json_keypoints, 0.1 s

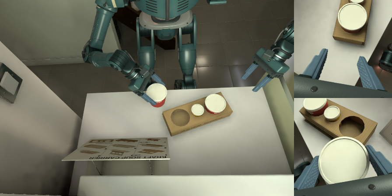R 447 -49 129, 28 64 -72, 92 -39 0, 85. L 428 314 158, 29 -43 -86, -93 -33 -15, 59. Base. Camera 835 -27 802, -48 -9 -88, -2 100 -9
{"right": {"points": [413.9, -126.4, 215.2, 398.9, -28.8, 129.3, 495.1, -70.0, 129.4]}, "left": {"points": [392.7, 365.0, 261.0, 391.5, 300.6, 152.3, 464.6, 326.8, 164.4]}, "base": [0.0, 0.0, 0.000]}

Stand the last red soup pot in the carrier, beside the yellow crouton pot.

{"right": {"points": [453.0, -92.4, 227.2, 428.7, 1.9, 141.3, 524.4, -25.8, 141.4]}, "left": {"points": [392.8, 365.1, 260.8, 391.5, 300.7, 152.2, 464.6, 326.9, 164.2]}, "base": [-0.2, 0.0, 0.000]}
